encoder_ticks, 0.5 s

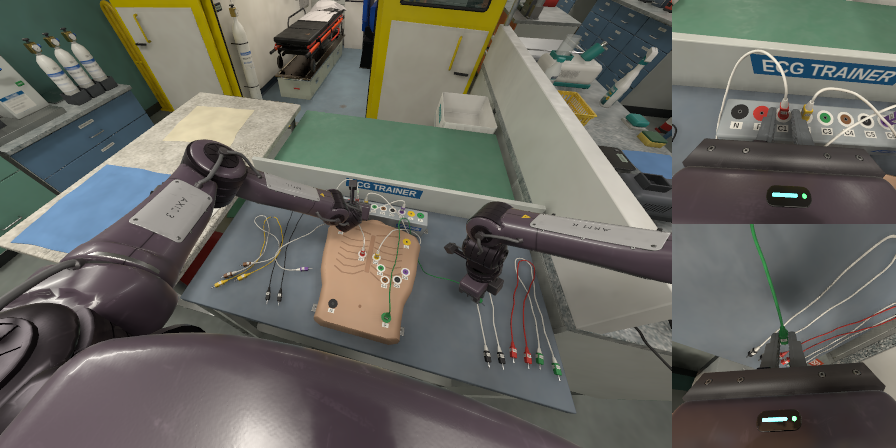R joints 92 39 -125 94 -77 -9 -87, 435 -314 88, -9 -36 -93, 81 -57 14, 12. L joints 81 18 -127 74 -15 -43 -44, 687 87 95, 82 0 -57, 0 -100 0, 22. Torso joints 814. Base. Camera 127 15 717, 58 16 -80, 26 -97 0
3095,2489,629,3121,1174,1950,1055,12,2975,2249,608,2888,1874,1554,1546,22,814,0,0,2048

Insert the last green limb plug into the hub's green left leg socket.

3169,2588,714,3209,1214,1926,1163,0,3077,2366,677,3068,1652,1630,1546,22,815,0,0,2048
